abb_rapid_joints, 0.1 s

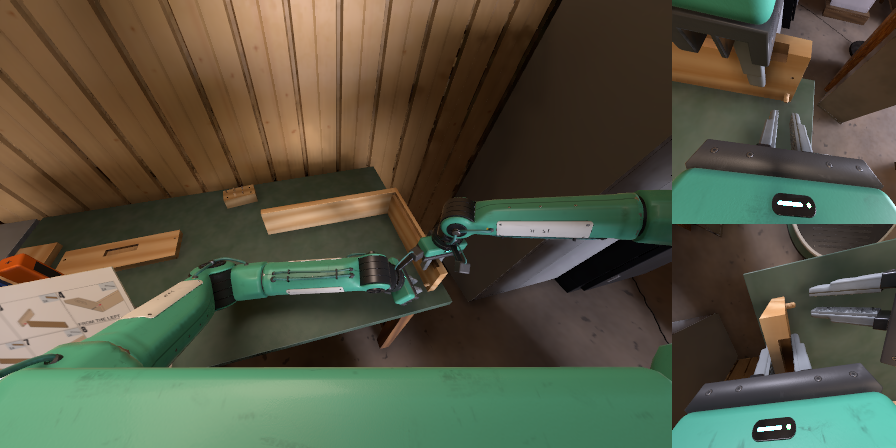R joints 95 56 -122 119 -102 64 -127, 469 -278 867, 0 0 -100, -23 97 0, 22. L joints 46 7 -85 103 35 -54 17, 412 -229 842, 17 -68 -71, -97 -24 0, 18. Torso joints 673. Base. Head 0 50. Camera 132 -2 1459, 64 0 -77, 0 -100 0
T_ROB_R: MoveAbsJ [94.7,55.6,-122.0,119.1,-102.1,64.2,-127.4], vmax, fine, tool0;
T_ROB_R: g_MoveTo 21.8;
T_ROB_L: MoveAbsJ [46.4,7.4,-84.7,102.7,34.8,-54.4,17.2], vmax, fine, tool0;
T_ROB_L: g_MoveTo 18.0;
Set_torso [672.6];
Set_base [0.0,0.0,0.0];
Set_head [-0.1,50.0];

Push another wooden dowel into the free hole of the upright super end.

T_ROB_R: MoveAbsJ [94.8,55.5,-122.1,119.3,-102.7,64.3,-127.3], vmax, fine, tool0;
T_ROB_R: g_MoveTo 0.1;
T_ROB_L: MoveAbsJ [46.5,8.3,-84.5,104.0,35.0,-54.9,17.4], vmax, fine, tool0;
Set_base [-0.1,0.0,0.0];
